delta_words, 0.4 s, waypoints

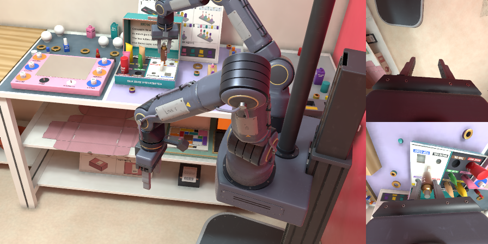R -47 813 1585, -3 98 20, -99 0 -14, 29. L -51 822 814, 0 100 0, -35 0 -94, 60. Base. Camera 1749, 3 61 80, 100 -5 0

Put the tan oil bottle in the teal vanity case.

R left 101 down 39 near 15 ccw 1 close 6 L right 1 B500500500
